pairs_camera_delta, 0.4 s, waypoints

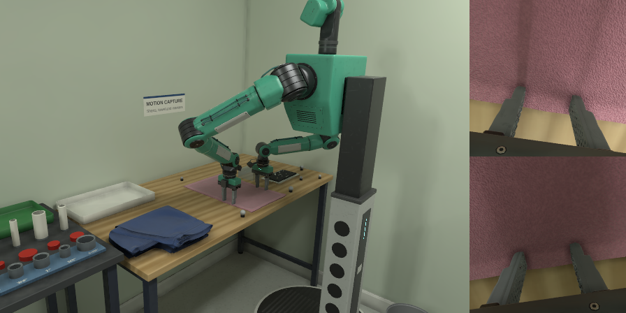R 147 164 1944, -2 96 28, -75 -20 64, 50. L -28 213 1754, -3 96 28, 76 20 -62, 50. Base. Camera 702, 3 -96 -27

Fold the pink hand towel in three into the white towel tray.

R: position x=+1 y=+3 z=+0 rotation rx=-0.2 ry=+0.0 rz=+0.0 grip=-6 | L: position x=+0 y=+2 z=+0 rotation rx=+0.0 ry=+0.0 rz=-0.1 grip=-6 | base forward=+0 left=+0 turn_left=+0.0
